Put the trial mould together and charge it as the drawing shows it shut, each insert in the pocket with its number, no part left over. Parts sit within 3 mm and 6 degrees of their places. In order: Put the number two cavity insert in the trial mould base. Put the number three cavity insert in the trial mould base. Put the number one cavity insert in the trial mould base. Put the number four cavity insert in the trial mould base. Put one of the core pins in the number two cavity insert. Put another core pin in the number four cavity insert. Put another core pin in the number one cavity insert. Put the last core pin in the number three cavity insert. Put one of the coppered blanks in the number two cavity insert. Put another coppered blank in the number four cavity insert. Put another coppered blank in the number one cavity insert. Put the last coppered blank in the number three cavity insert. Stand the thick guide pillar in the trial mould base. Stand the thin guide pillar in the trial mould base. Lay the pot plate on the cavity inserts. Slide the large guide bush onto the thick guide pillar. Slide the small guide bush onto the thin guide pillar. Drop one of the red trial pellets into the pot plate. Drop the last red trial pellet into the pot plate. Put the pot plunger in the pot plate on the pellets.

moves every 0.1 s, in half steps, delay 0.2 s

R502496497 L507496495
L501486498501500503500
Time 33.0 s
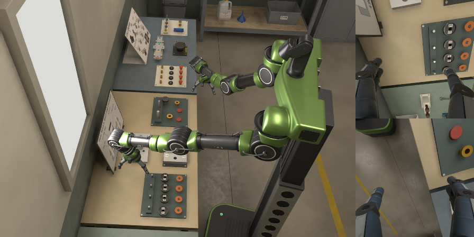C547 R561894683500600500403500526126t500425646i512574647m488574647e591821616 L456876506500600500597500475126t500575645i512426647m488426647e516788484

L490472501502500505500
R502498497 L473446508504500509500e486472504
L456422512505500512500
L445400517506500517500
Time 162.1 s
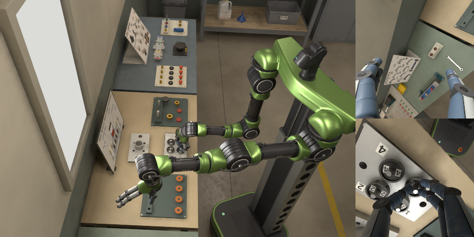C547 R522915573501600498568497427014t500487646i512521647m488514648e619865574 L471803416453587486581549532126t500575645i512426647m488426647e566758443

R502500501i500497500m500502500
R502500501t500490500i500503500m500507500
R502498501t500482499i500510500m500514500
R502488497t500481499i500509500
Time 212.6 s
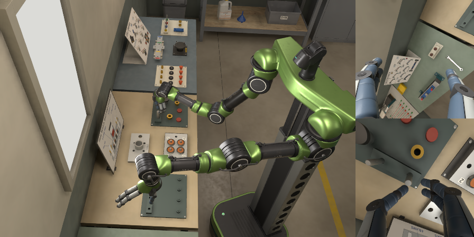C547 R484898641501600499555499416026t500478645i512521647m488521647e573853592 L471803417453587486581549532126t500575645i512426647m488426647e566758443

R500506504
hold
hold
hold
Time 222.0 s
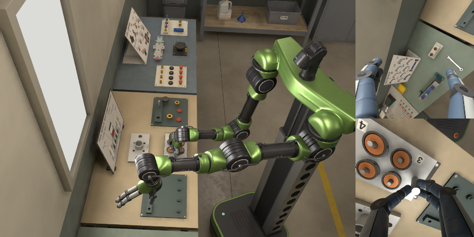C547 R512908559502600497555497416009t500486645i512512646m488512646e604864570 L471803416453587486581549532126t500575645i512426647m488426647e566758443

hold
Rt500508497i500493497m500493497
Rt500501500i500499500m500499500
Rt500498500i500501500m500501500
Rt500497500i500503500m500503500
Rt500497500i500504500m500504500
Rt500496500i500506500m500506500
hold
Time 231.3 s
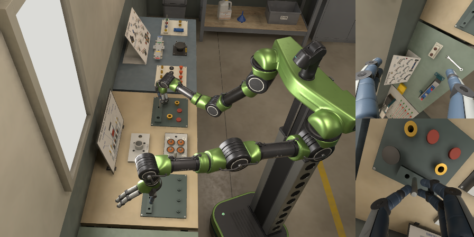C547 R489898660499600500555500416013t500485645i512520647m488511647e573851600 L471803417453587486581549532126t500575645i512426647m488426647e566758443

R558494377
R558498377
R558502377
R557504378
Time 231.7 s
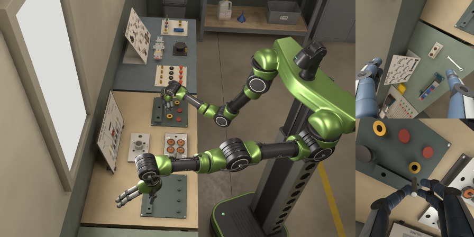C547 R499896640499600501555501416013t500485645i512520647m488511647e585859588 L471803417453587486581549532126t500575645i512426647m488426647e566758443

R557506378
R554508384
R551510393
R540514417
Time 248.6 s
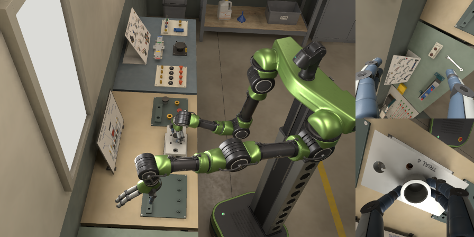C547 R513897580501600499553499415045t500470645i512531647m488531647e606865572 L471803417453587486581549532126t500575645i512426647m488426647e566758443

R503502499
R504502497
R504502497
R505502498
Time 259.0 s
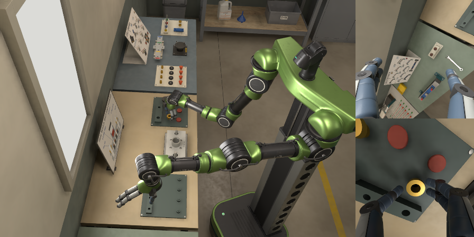C547 R503919646501600500555500416046t500468645i512530647m488531647e588860589 L471803417453587486581549532126t500575645i512426647m488426647e566758443

R503498499
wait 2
Rt500505500i500495500m500495500
hold
Rt500505500i500495500m500495500
Rt500505500i500495500m500495500
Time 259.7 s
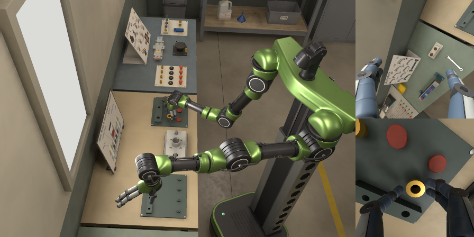C547 R503919646501600500555500416042t500470645i512528647m488529647e588860589 L471803417453587486581549532126t500575645i512426647m488426647e566758443

Rt500505500i500495500m500495500
Rt500505500i500494500m500495500
Rt500503499i500497499m500498499
Rt500509497i500493498m500494498
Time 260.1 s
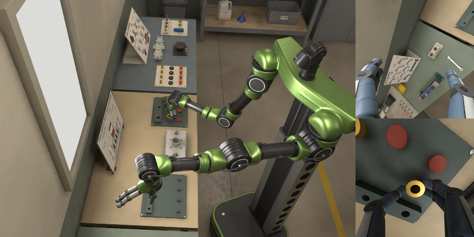C547 R503919646501600500555500416033t500474646i512524647m488524647e588860589 L471803417453587486581549532126t500575645i512426647m488426647e566758443

Rt500514495i500489496m500489496
Rt500515495i500488496
Rt500515495i500488496m500488496
hold
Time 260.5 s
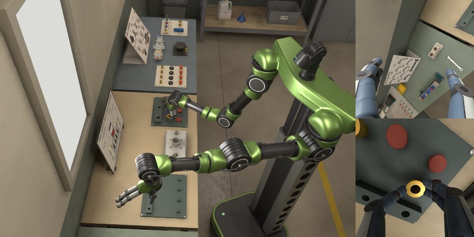C547 R503919646501600500555500416030t500476645i512523647m488523646e588860589 L471803417453587486581549532126t500575645i512426647m488426647e566758443

Rm500488497
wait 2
R503488499
R502476497
R504450484
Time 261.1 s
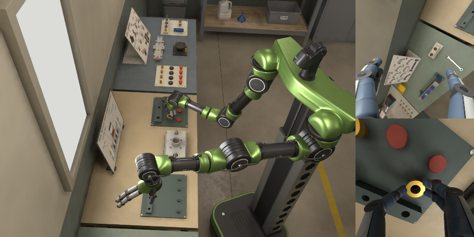C547 R503919646501600500555500416030t500476645i512523647m488523646e588860589 L471803417453587486581549532126t500575645i512426647m488426647e566758443

R505426466499496502500
R510412437499492502500
R513410411500488500500
R515422389500486500500
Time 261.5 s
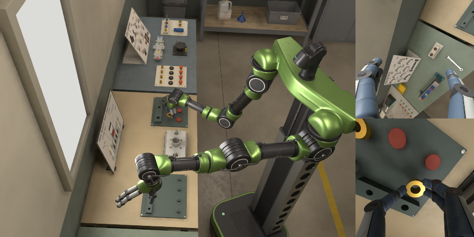C547 R503911643500600500556500417030t500476645i512523647m488523646e590861587 L471803417453587486581549532126t500575645i512426647m488426647e566758443

R516432378500484500500
R516448369498484499500
R517460365498484499500
R517472360498484499500
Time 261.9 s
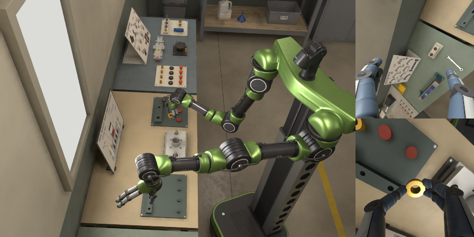C547 R505898624500600501562501422030t500476645i512523647m488523646e596863580 L471803417453587486581549532126t500575645i512426647m488426647e566758443

R517482360498482499500
R518492359498482499500
R520498359498482499500
R518502359498482499500
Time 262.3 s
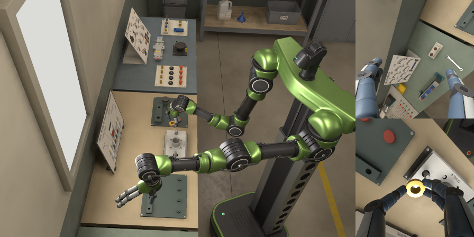C547 R507894604500600500569501427030t500476645i512523647m488523646e601864576 L471803417453587486581549532126t500575645i512426647m488426647e566758443

R519506361498482499500
R517508365498482499500
R516512374498484499500
R514514398498486499500
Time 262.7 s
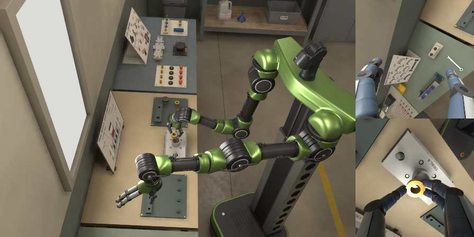C547 R510894580500600500576500435030t500476645i512523647m488523646e606865573 L471803416453587486581549532126t500575645i512426647m488426647e566758443

R510516425498490499500
R507514456
R504514477
hold
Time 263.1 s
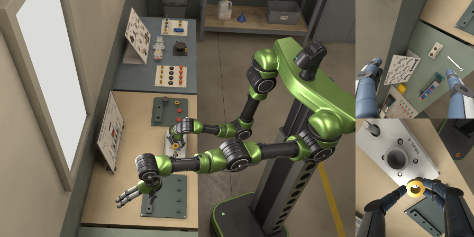C547 R512897562501600500581500442030t500476645i512523647m488523646e607865571 L471803416453587486581549532126t500575645i512426647m488426647e566758443

hold
hold
hold
hold
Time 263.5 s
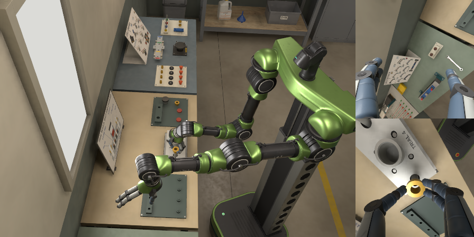C547 R513899559501600500582499442030t500476645i512523647m488523646e607865571 L471803416453587486581549532126t500575645i512426647m488426647e566758443

hold
R502498501
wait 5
R502500501
R502502501498500499500
R502504501
R503504499
R503504499
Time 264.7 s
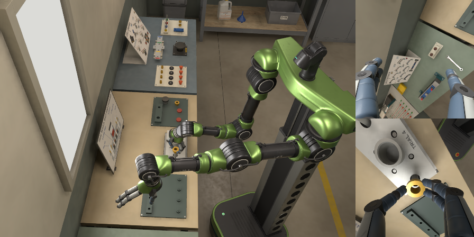C547 R512899559501600499582498442030t500476645i512523647m488523646e607865571 L471803416453587486581549532126t500575645i512426647m488426647e566758443

R503504499
R503506499
R503508499
R502510501
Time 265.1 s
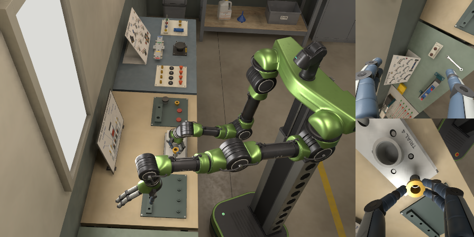C547 R512900559501600499582498442030t500476645i512523647m488523646e608865571 L471803416453587486581549532126t500575645i512426647m488426647e566758443

R502510501
R502510501
R502510501
R502510501
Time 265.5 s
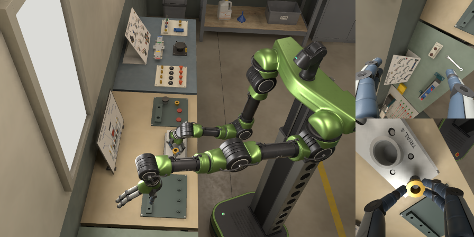C547 R512902559502600499582498442030t500476645i512523647m488523646e608865571 L471803416453587486581549532126t500575645i512426647m488426647e566758443

R502510501
R503510499
R503510499
R503510499
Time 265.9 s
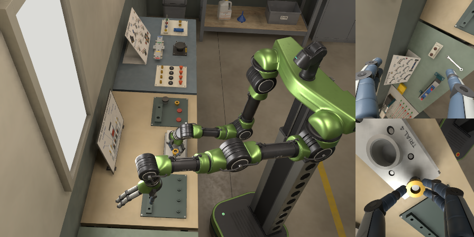C547 R512905559502600499582498442030t500476645i512523647m488523646e608865571 L471803416453587486581549532126t500575645i512426647m488426647e566758443

R502510501
R502508501499502502500
R503506502499508502500
R503504502500516500500
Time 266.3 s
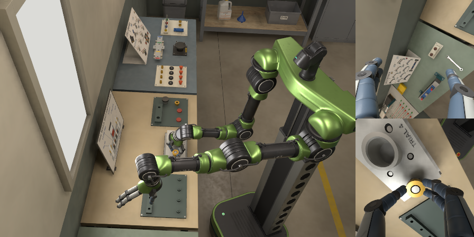C547 R512906559501600499582498442030t500476645i512523647m488523646e609865571 L471803416453587486581549532126t500575645i512426647m488426647e566758443

R503504502500526500500
R503502499500532500500
R503502499502536501500
R503500499502536501500
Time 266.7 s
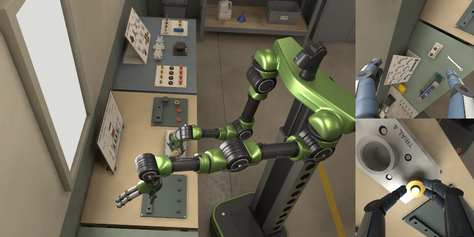C547 R513908559501600498575498434030t500476645i512523647m488523646e608865571 L471803416453587486581549532126t500575645i512426647m488426647e566758443

R502502501500534500500
R502502501500526500500
R502504501500518500500t500513496i500488496m500487496
R502506501500512500500
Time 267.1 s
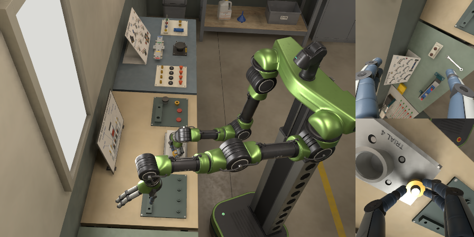C547 R513908559500600499560499420030t500476645i512523647m488523646e606865570 L471803416453587486581549532126t500575645i512426647m488426647e566758443

R502508501
R502506501
hold
hold
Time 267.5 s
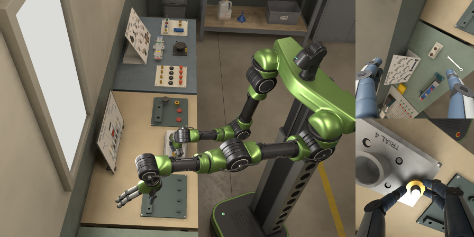C547 R513910559500600498555499416030t500476645i512523646m488523646e605865570 L471803416453587486581549532126t500575645i512426647m488426647e566758443

hold
R503500499t500510497i500491497m500490497
Rt500503499i500497499m500497499
Rt500499500i500501500m500501500
R502498501t500498500i500502500m500502500
Rt500497500i500503500m500503500
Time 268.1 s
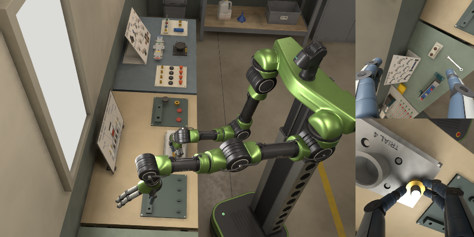C547 R513910559500600498555499416031t500475645i512523647m488524646e605865570 L471803416453587486581549532126t500575645i512426647m488426647e566758443

Rt500497500i500503500m500503500
Rt500498500m500503500
Ri500503500
Rt500499500
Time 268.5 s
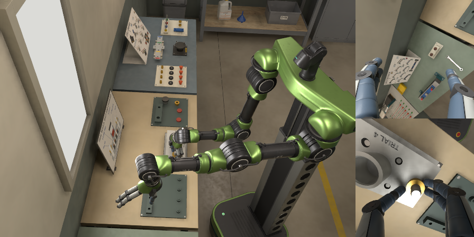C547 R513910559500600498555499416040t500472645i512528647m488528647e605865570 L471803416453587486581549532126t500575645i512426647m488426647e566758443

hold
hold
Rt500499501
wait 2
R503490499
R502476501
R503452506
R503434515
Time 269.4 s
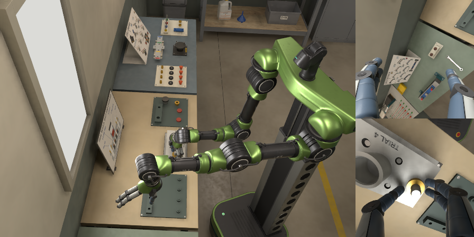C547 R513909559500600498555499416042t500470646i512529647m488529647e605865570 L471803416453587486581549532126t500575645i512426647m488426647e566758443

R504434537
R504448562500502500500
R504468590
R505484613501504498500
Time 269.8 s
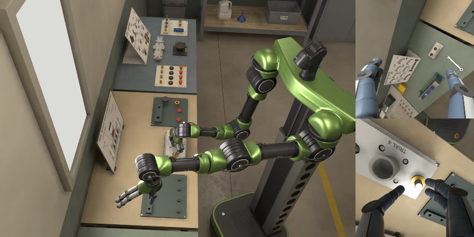C547 R513900563500600498555499416042t500470646i512529647m488529647e604864570 L471803416453587486581549532126t500575645i512426647m488426647e566758443

R506494627
R506498632
R506498632502502501500
R506496632
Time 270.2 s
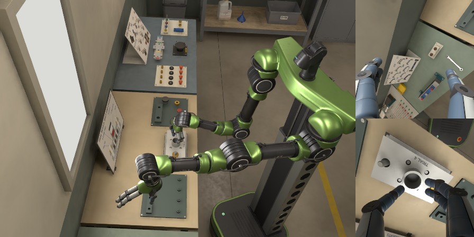C547 R513897584501600498553498415042t500470646i512529647m488529647e605865573 L471803417453587486581549532126t500575645i512426647m488426647e566758443

R507496635503504502500
R505498634
R506500632502504501500
R508502633
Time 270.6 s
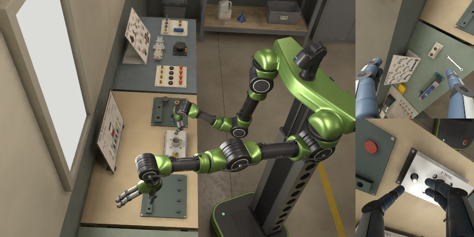C547 R514897604501600498552498415042t500470646i512529647m488529647e605865575 L471803416453587486581549532126t500575645i512426647m488426647e566758443

R508504633502504501500
R508506633
R506510632
R506512632503502502500
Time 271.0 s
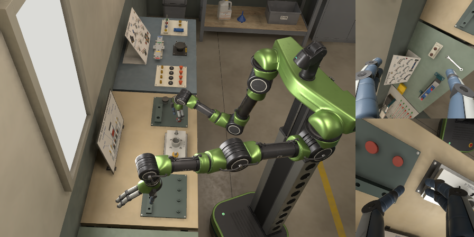C547 R514898627501600498550498414042t500470646i512529647m488529647e601864579 L471803417453587486581549532126t500575645i512426647m488426647e566758443

R507516630
R507520630502504501500
R506526627502504501500
R507532626
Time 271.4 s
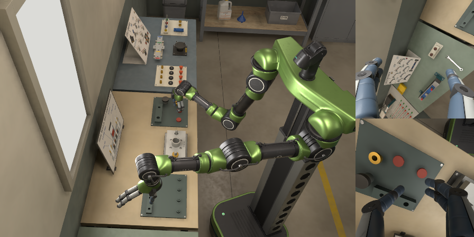C547 R515901652500600499549499413042t500470646i512529647m488529647e593861589 L471803417453587486581549532126t500575645i512426647m488426647e566758443

R507538619
R506542604502502501500
R504542578
R504538550
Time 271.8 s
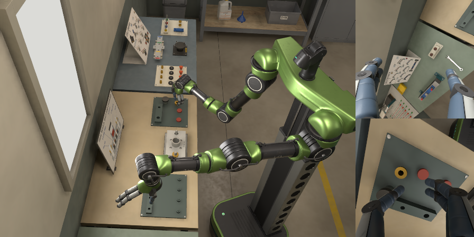C547 R515906671500600499548499412042t500470646i512529647m488529647e589858597 L471803417453587486581549532126t500575645i512426647m488426647e566758443

R504528525
R502518508
hold
R503504499
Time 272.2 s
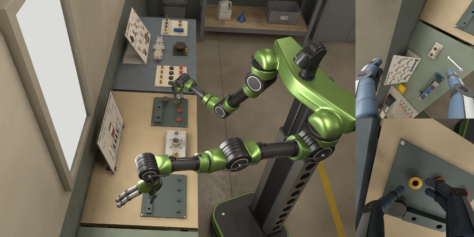C547 R515913680500600499547499412042t500470646i512529647m488529647e586855604 L471803417453587486581549532126t500575645i512426647m488426647e566758443

hold
hold
hold
hold
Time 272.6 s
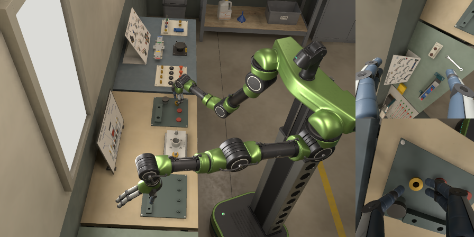C547 R515914680500600500547500412042t500470646i512529647m488529647e586855604 L471803417453587486581549532126t500575645i512426647m488426647e566758443

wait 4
R502502497
R501506494
R501512494
R502514497
R503516499
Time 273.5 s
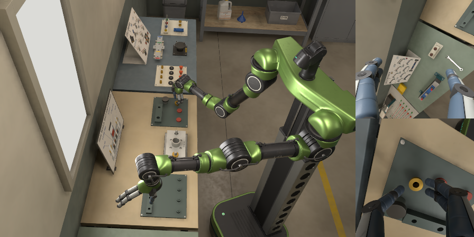C547 R515914680500600500547500412042t500470646i512529647m488529647e586855604 L471803417453587486581549532126t500575645i512426647m488426647e566758443

R503518499
R503516499
R503512499
hold
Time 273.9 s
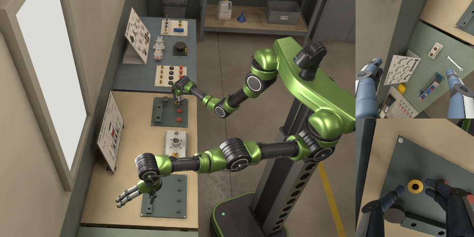C547 R515918679500600500547500412042t500470646i512529647m488529647e586855604 L471803417453587486581549532126t500575645i512426647m488426647e566758443

hold
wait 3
R504498497
hold
hold
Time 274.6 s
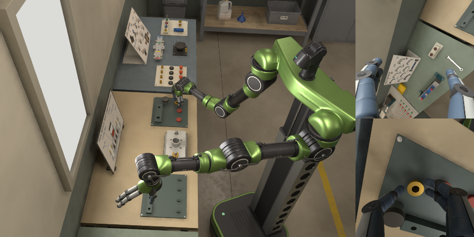C547 R515919679500600500547500412042t500470646i512529647m488529647e586855604 L471803417453587486581549532126t500575645i512426647m488426647e566758443

hold
Rt500505500i500496500m500496500
Rt500506500i500495500m500495500
Rt500506500i500495500m500495500
Rt500506500i500495500m500495500
Rt500506500i500495500m500495500
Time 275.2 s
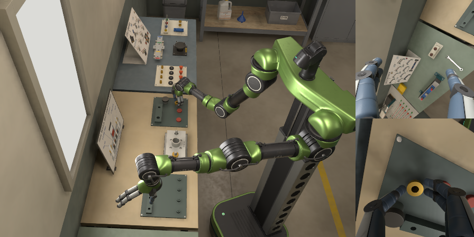C547 R515919679500600500547500412033t500475646i512525647m488525647e586855603 L471803417453587486581549532126t500575645i512426647m488426647e566758443

Rt500501500i500495500m500495500
Rt500503499i500499500m500499500
Rt500508497i500496498m500495498
Rt500515495i500492497m500491497
Rt500517494i500488496m500487496
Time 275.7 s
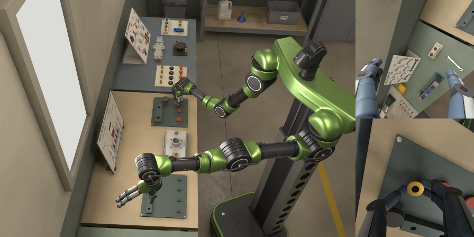C547 R515919679500600500547500412028t500477646i512522647m488523647e586855603 L471803417453587486581549532126t500575645i512426647m488426647e566758443

Rm500487496
Rt500513495i500490497m500488496
Rt500510497i500492498m500490497
hold
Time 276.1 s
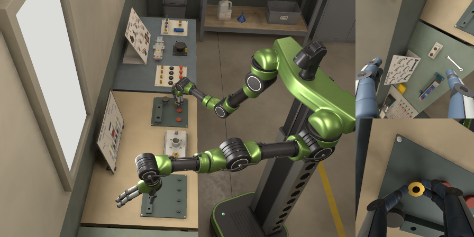C547 R515919679500600500547500412025t500480645i512521646m488523647e586855603 L471803417453587486581549532126t500575645i512426647m488426647e566758443

hold
R501488498
R502478497
R502456485500498500500
R502438469500494500500
